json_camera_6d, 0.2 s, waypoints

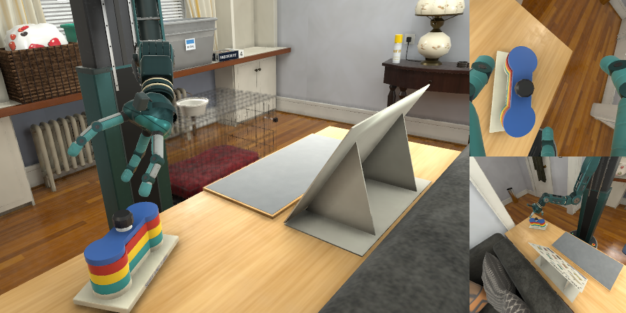R -215 27 692, -49 86 -14, -78 -35 53, 143, tips 0 -81 153, 69 40 153, -69 40 153. Base. Camera 490, -5 -92 -38
{"arm": {"position": [-0.215, 0.027, 0.692], "rotation": [-0.402, -0.368, -0.838, -0.775, -0.350, 0.526], "gripper": 0.143, "thumb": [0.000, -0.081, 0.153], "index": [0.069, 0.040, 0.153], "middle": [-0.069, 0.040, 0.153]}, "base": [0.000, 0.000, 0.000]}

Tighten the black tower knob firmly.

{"arm": {"position": [-0.219, -0.003, 0.698], "rotation": [-0.424, -0.440, -0.792, -0.853, -0.099, 0.512], "gripper": 0.148, "thumb": [0.000, -0.085, 0.153], "index": [0.072, 0.042, 0.153], "middle": [-0.072, 0.042, 0.153]}, "base": [0.000, 0.000, 0.000]}
